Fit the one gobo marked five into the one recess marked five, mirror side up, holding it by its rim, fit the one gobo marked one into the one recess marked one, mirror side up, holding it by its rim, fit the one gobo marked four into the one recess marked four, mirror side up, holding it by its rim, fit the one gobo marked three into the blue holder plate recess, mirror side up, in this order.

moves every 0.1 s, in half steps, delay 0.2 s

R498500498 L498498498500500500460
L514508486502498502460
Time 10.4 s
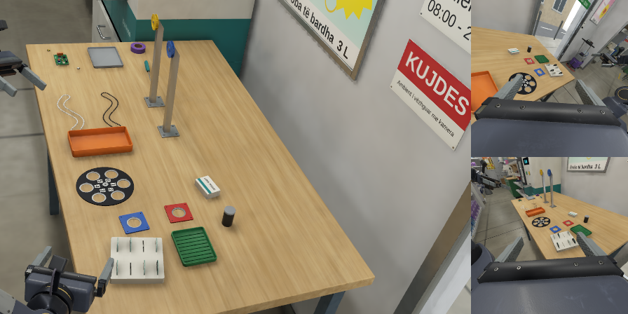C537 R461716433509527596600498491110e397648377 L402709555585530456467466412110e329652517

L538526466503496509460
R500498500 L557536451506492511500
L566538444506490513460
L568538443506492513466
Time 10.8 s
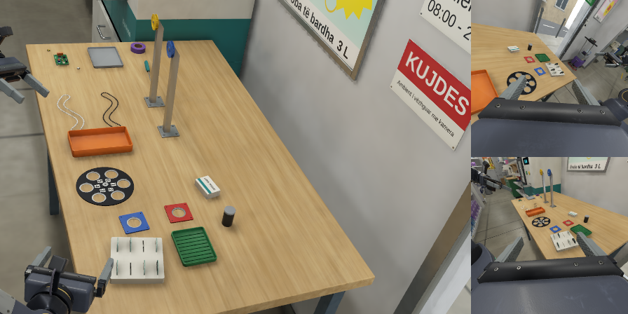C537 R461716433509527596600498491110e397648377 L411715547585536461472466410074e328651515

L568538443506492511500
L568536443506490511500
L568534445508490512500
L572534443508490512500
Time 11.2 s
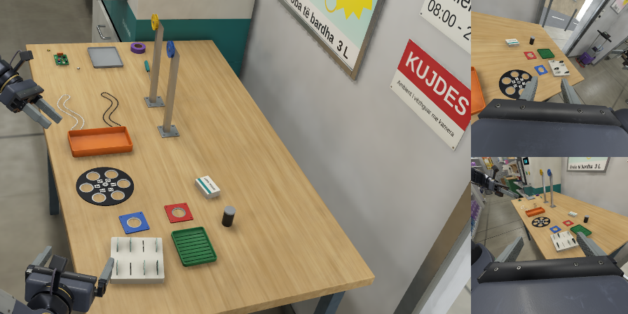C537 R461716433509527596600498491110e397648377 L425722537583544467480468407047e328651514

L570532445507490509500
L570532445507490509500
L570532443507492509500
L570530443507492507500
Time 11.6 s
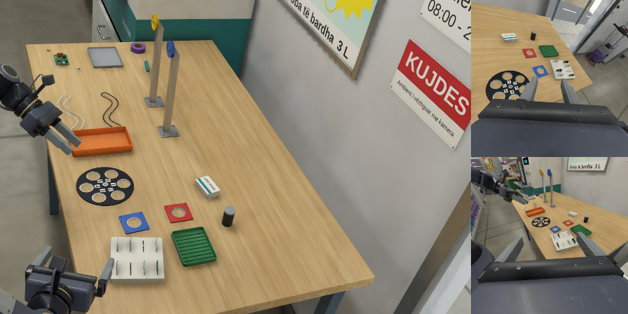C537 R461716433509527596600498491110e397648377 L441730524581552475489472405047e333652520

L570530445509490508500
L570530443509490508500
L572530443509492508500
L570532445509492508500
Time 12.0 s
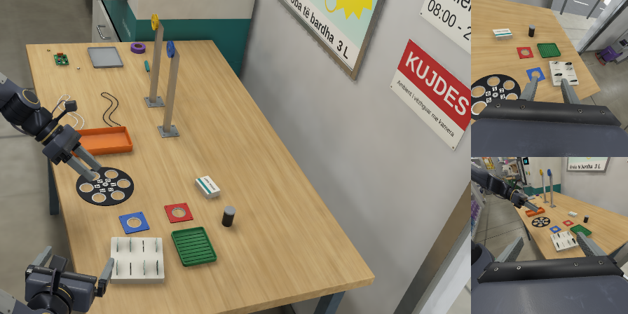C537 R461716433509527596600498491110e397648377 L456737512579559483497477403047e347655527

L570532443509490506500
L568532443509490506500
L570534443509490506500
L568534443509492506500
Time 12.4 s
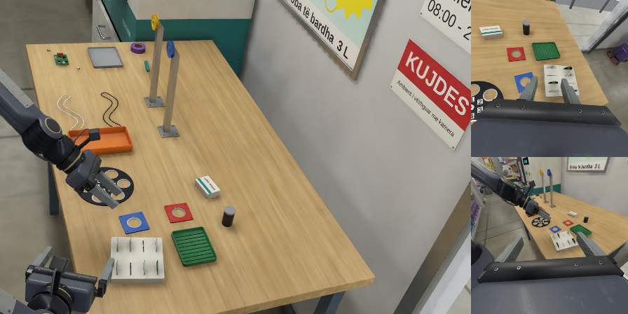C537 R461716433509527596600498491110e397648377 L472745500577564493504484401047e369661528

L566536444511492506500
L564540444511490506500
L560542443511490506500
L553540448511492506500
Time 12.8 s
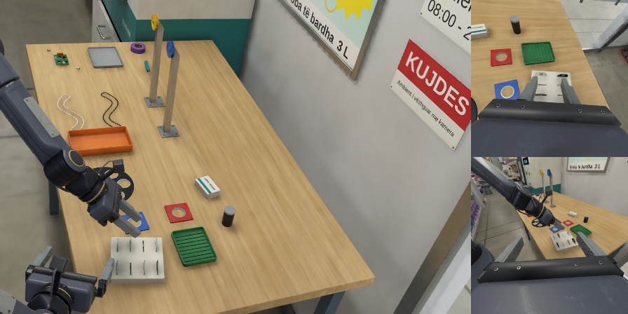C537 R461716433509527596600498491110e397648377 L487753487573568503511492401047e390668520

L544538455511494506500
L527526472508496503500
L508510489
hold
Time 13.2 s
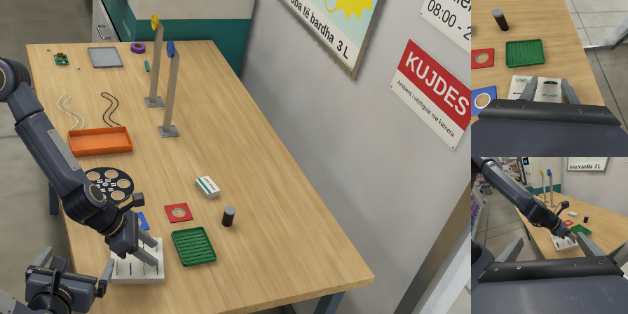C537 R462716433509527596600498491110e397648377 L497761478570571512516500401047e403676510

hold
hold
hold
hold
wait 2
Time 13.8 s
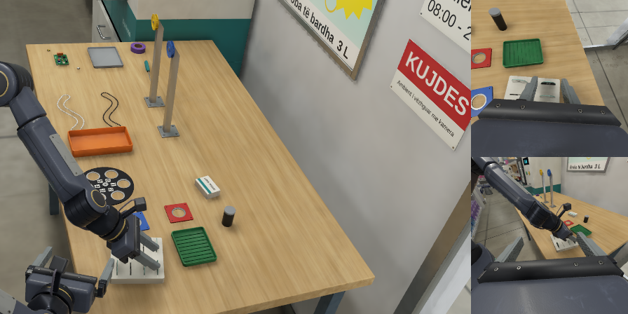C537 R461716433509527596600498491110e397648377 L497761478570570512516500401047e403676510

L504508503
L510522504
L512528504500498498500
L508524503
L502520502
L500514502
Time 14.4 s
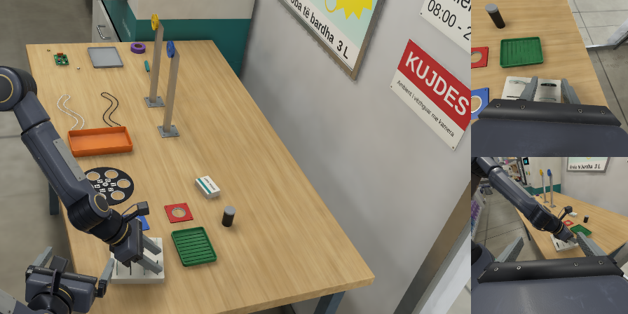C537 R462716433509527596600498491110e397648377 L499766478570570512517500401047e407680509

L498510502
hold
L498500500
hold
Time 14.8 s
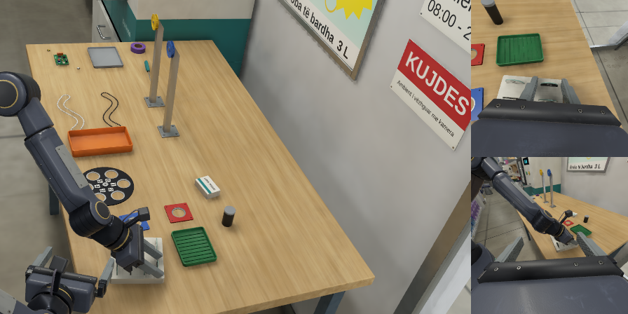C537 R461716433509527596600498491110e397648377 L499769478571570512517500401047e408681509

hold
hold
L498498502500500500497
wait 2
L496498499500500500497
hold
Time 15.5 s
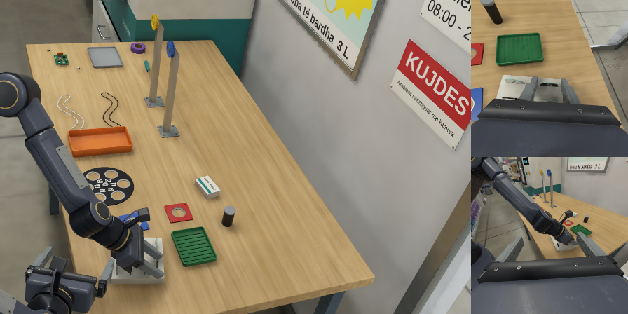C537 R461716433509527596600498491110e397648377 L499770478570570512517500401044e408681509

L498498500500500500497
hold
L498498502500500498497
hold
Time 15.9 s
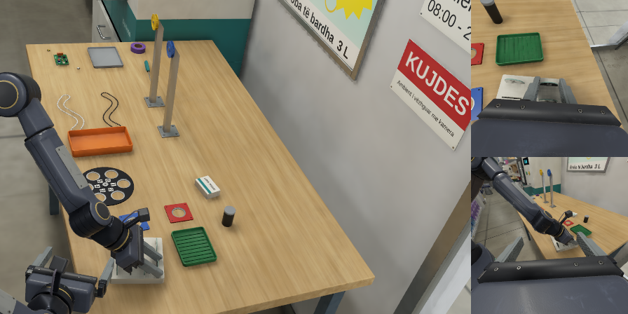C537 R461716433509527596600498491110e397648377 L499770478570570512517500401039e408681509

hold
hold
hold
L498486500
L498472500
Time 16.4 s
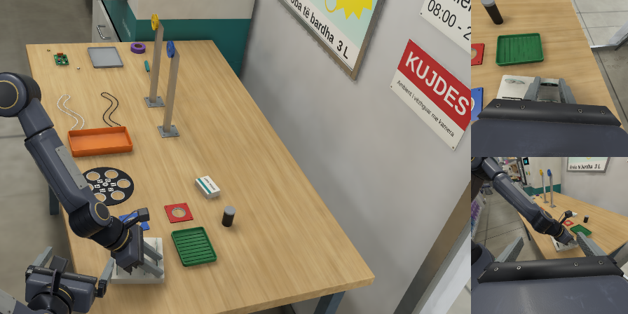C537 R461716433509527596600498491110e397648377 L499769478571569513517500401037e408681509

L496464501
L495462505
L487454518
L476450536500498498500
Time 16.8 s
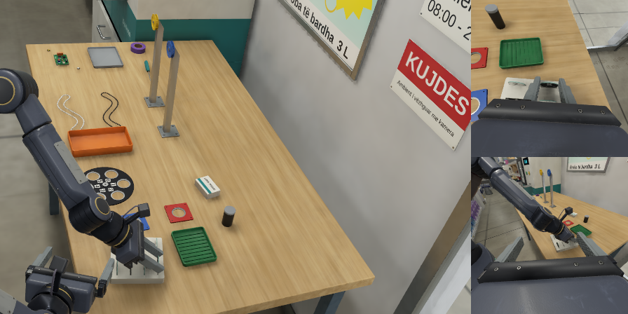C537 R461716433509527596600498491110e397648377 L499763479571569513517500401037e405678509

L461462560501496496500
L451482577501494496500
L445492586501492494500
L445498588501490492500
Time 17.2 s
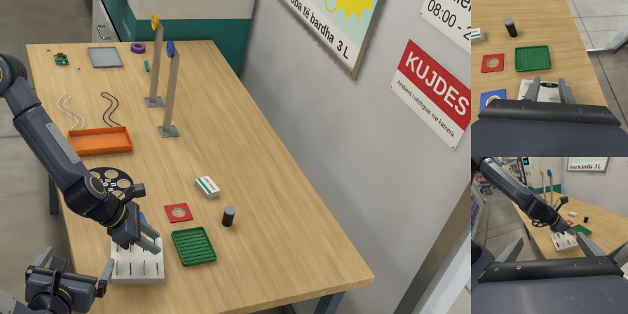C537 R461716433509527596600498491110e397648377 L492755490572568515520500402037e395671516

L445500586501490494500
L445500588503492494500
L445500588503492494500
L442500590503490494500
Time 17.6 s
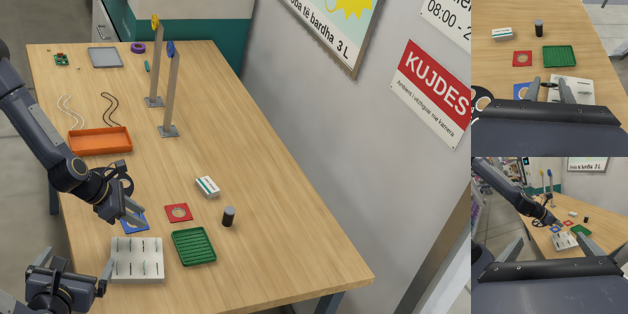C537 R461716433509527596600498491110e397648377 L480755509574564520526501403037e384666525

L445500584501490492500
L445500588501492492500
L445500588503492494500
L445500586503492494500
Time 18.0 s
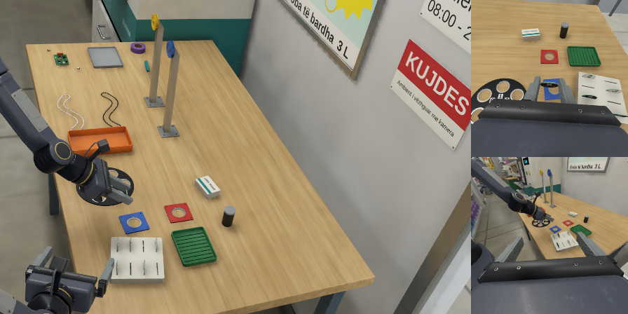C537 R461716433509527596600498491110e397648377 L470755526576560526532500405037e372665534

L445504586503490492500
L445510586501490492500
L450526579501492494500
L456540570503494494500
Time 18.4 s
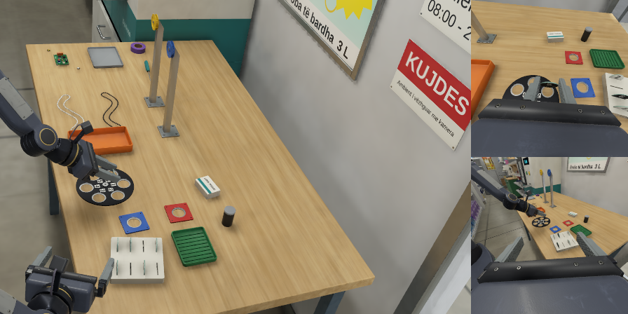C537 R461716433509527596600498491110e397648377 L458756545577556532538500408037e360667541

L464548555503496496500
L476542536
L487526518
hold
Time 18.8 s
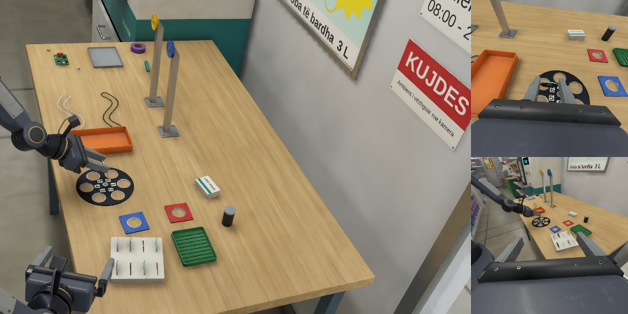C537 R461716433509527596600498491110e397648377 L450765559577553535542500409037e355675550

hold
hold
hold
L498504500
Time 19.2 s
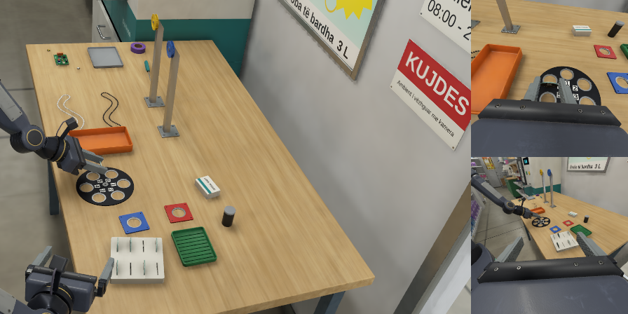C537 R461716433509527596600498491110e397648377 L449767561577553535542500409037e354676552

L496508499
L494508497
L493506495
L491506494
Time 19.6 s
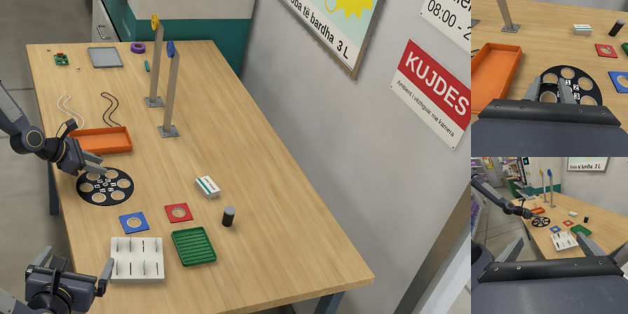C537 R461716433509527596600498491110e397648377 L448769560577553535542500409037e355677552

L488506496
L488506496500498500500
L488508496
L491508494
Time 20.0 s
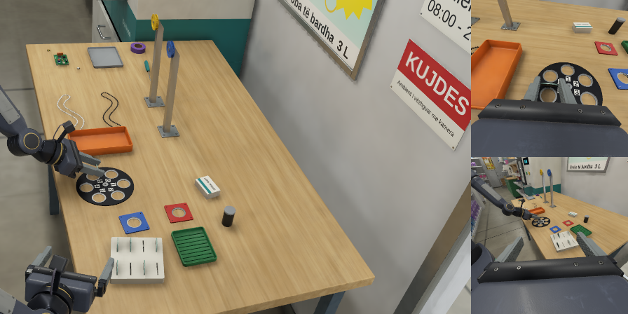C537 R461716433509527596600498491110e397648377 L446770559577553536542500409037e354678553

L491508494
L491508494
L490504496
L490502496
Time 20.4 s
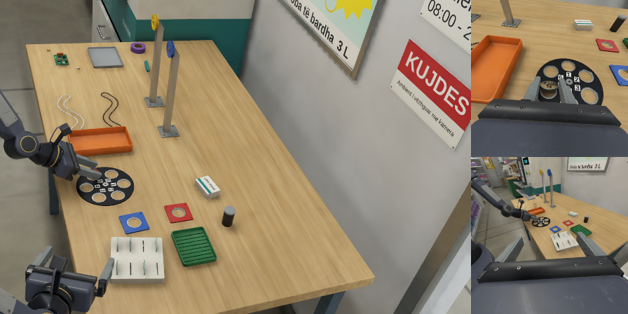C537 R461716433509527596600498491110e397648377 L445772559577553536542500409037e354679554

L492502497
L496502497
L498502500
hold
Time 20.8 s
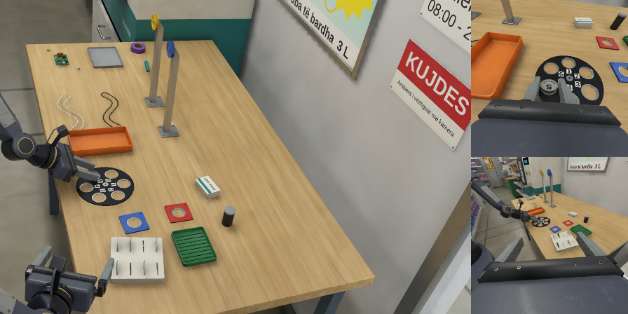C537 R461716433509527596600498491110e397648377 L444773558577553536542500409037e354680554

hold
hold
L498500500500500500510
hold
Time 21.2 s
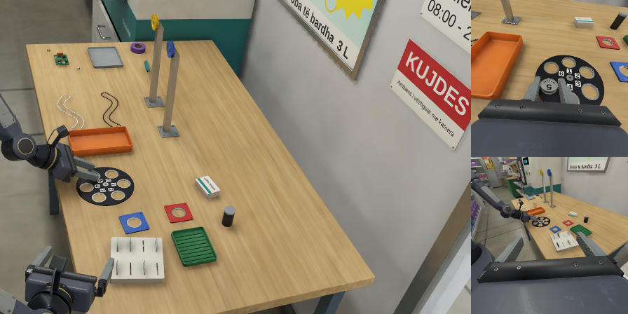C537 R461716433509527596600498491110e397648377 L444773558577553536542500409037e354680555

hold
hold
L500498498
hold
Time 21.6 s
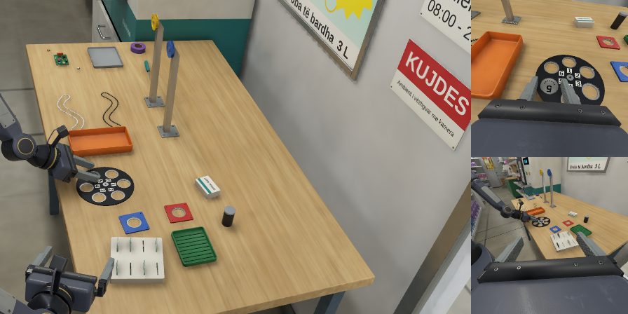C537 R461716433509527596600498491110e397648377 L444773558577553536542500409047e353680555

hold
hold
L499480494
L502460486
L507444471500502500500
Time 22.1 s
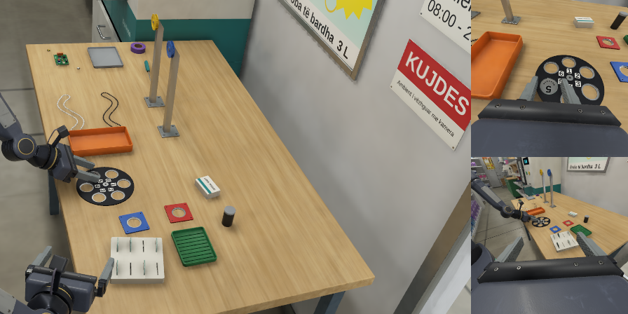C537 R461716433509527596600498491110e397648377 L444773558577553536542500409047e353679554

L514438454500504502500
L521448435499506504500e516448444
L528466418497508506500e529460450
L531482410497510508500e539476462
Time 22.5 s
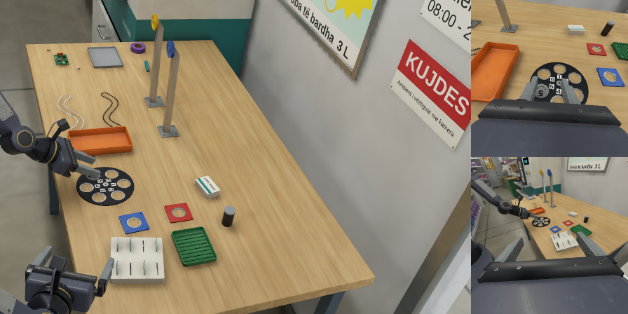C537 R461716433509527596600498491110e397648377 L446761551577554535541500409047e354668544

L532490408497510508500
L530498408499510508500
L530498406499510508500
L530498406497510508500
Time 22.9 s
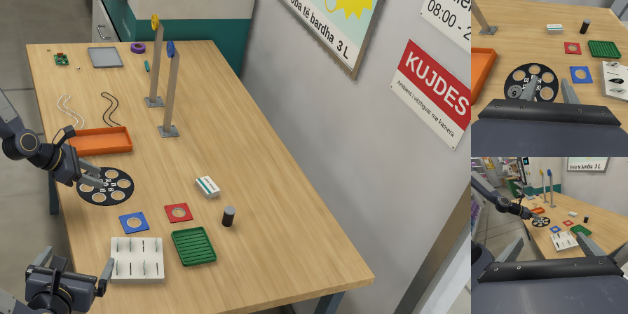C537 R461716433509527596600498491110e397648377 L453758531576559528534500406047e363664536

L530498406497510508500
L530500406499510506500
L532500406497510506500
L530500406497508508500
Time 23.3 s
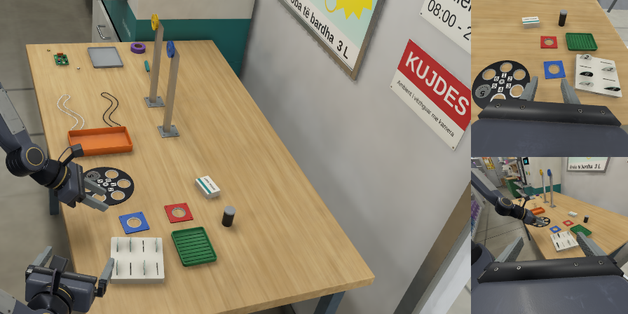C537 R461716433509527596600498491110e397648377 L460758511574564521527501404047e374664529

L530502406499510508500
L530506406499510508500
L529510412497508506500
L526514419497506504500
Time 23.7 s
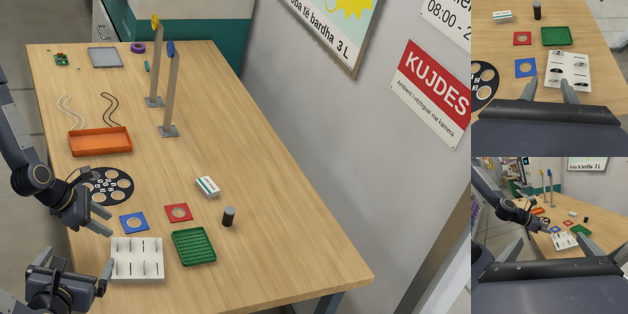C537 R461716433509527596600498491110e397648377 L467758490572568515520501402047e386666521

L520516432
L510510463500502500500
L502502488
hold
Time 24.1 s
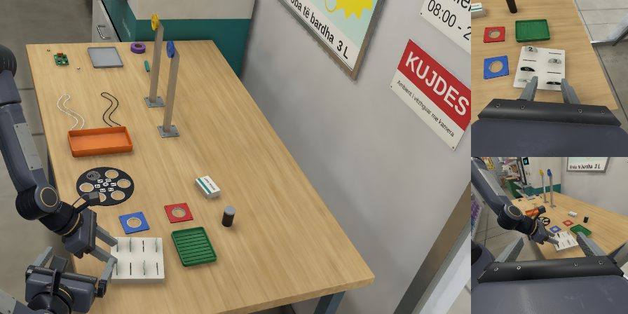C537 R462716433509527596600498491110e397648377 L473762474570570512517500401047e395670514

hold
L504510501498500500500
L512522502
L512526504
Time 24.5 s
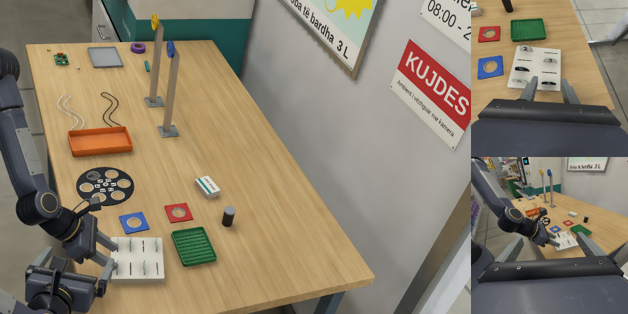C537 R461716433509527596600498491110e397648377 L473762474570570512516500401047e396670514

L506524503
L502518502
L502514502
L500508502
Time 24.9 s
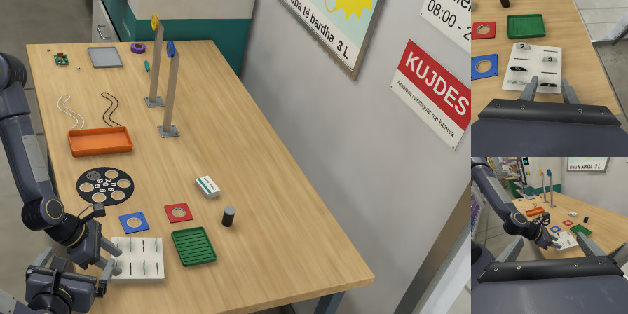C537 R462716433509527596600498491110e397648377 L475768474570570512516500401047e400674514

L498504502
hold
hold
hold
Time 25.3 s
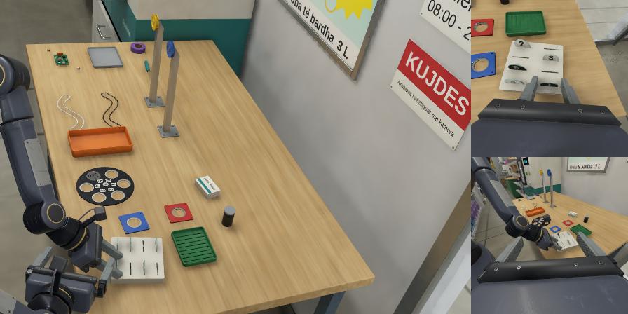C537 R461716433509527596600498491110e397648377 L476770474570570512517500401047e401675514

L498498500500500500497
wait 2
L498498500500500500497
hold
L498498502500500500497
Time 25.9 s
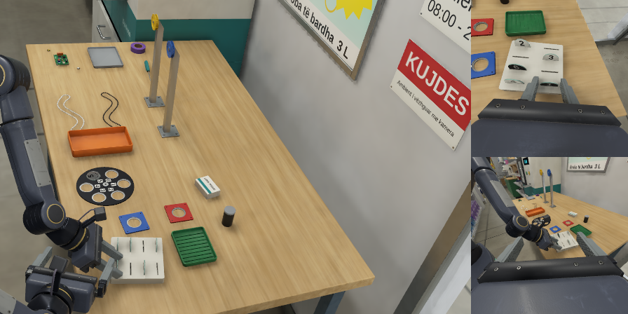C537 R461716433509527596600498491110e397648377 L476770474570570512517500401041e401675514

hold
L498500502498500500497
hold
hold
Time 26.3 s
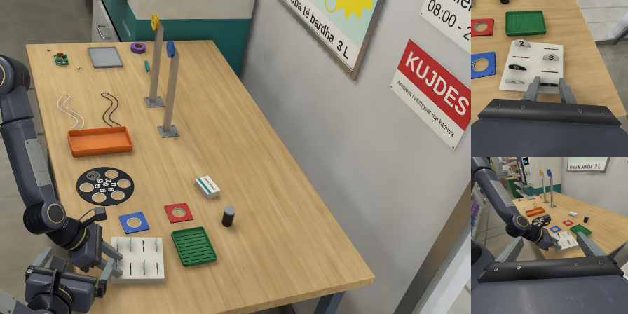C537 R461716433509527596600498491110e397648377 L476770474570570512517500401037e401675514

hold
hold
L496486499
L496472499
L498464500
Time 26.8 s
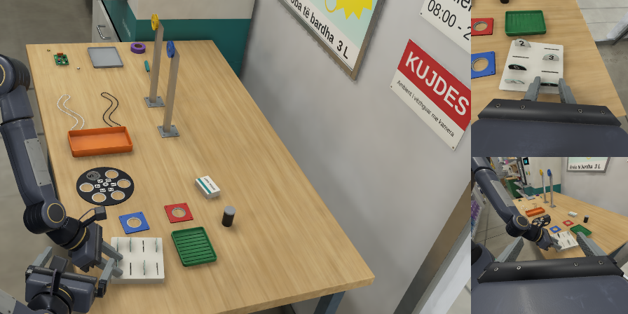C537 R461716433509527596600498491110e397648377 L476770474570570511517499401037e400674514

L499464504
L499456520500500498500
L495450540501498496500
L493460566503496494500
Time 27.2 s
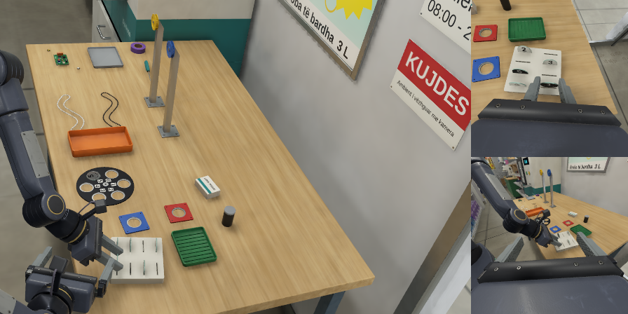C537 R461716433509527596600498491110e397648377 L476762475570570511516499401037e395670515

L494478586503494494500
L493490600501492494500
L491498600501492492500
L491500600503492492500
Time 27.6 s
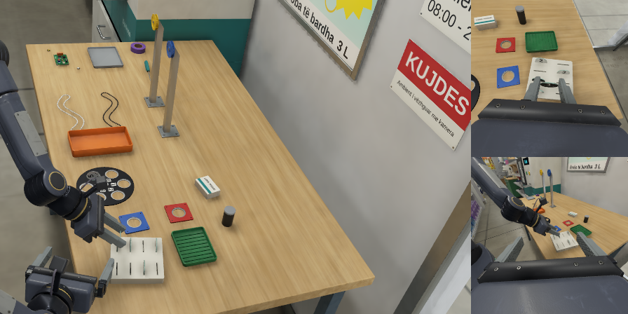C537 R461716433509527596600498491110e397648377 L475755491572567515520500402037e385666522

L494500598503492492500
L493500602503492492500
L491498600502494490500
L492498598502494490500
